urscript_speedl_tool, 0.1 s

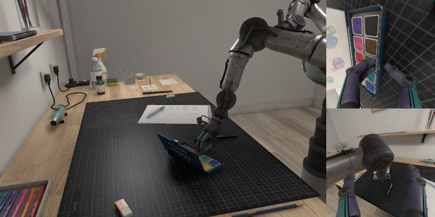R 345 79 901, -79 12 -61, -61 0 79, 83, tips 0 -50 96, 8 49 97, -8 49 97. L 108 402 709, -45 83 -34, 66 56 51, 14, tips 0 12 95, 8 -13 96, -8 -13 96. Camera 1161, -1 34 94, 100 4 0

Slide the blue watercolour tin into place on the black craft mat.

speedl(in_tool([0.000, 0.000, 0.000, 0.00, 0.00, 0.00]), a=5) # right
rq_move(0) # right
set_thumb([0.000, 0.000, 0.000]) # right
set_index([0.000, 0.000, 0.000]) # right
set_middle([0.000, 0.000, 0.000]) # right
speedl(in_tool([0.000, 0.000, 0.000, 0.00, 0.00, 0.00]), a=5) # left
rq_move(235) # left
set_thumb([0.000, -0.020, 0.000]) # left
set_index([0.000, 0.010, 0.000]) # left
set_middle([0.000, 0.010, 0.000]) # left
